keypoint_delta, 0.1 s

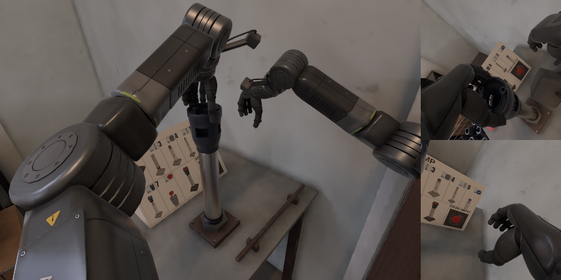R 102 307 657, -7 98 16, -42 -18 89, 56, tips 15 11 124, 21 83 126, 4 82 125, -13 83 122, -27 85 109. L -28 222 541, 0 100 3, 32 3 -95, 81, tips 15 0 124, 21 -95 125, 4 -96 125, -12 -93 122, -27 -91 108. Base. Camera 665, -4 50 87, 100 7 0

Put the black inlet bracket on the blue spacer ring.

R500499500508504483492497516t500488500i500511499m500512500r500512500l500507499 L500496500495500512504501487t500494500i499503500m500501500r500500500l500500500 B500500500
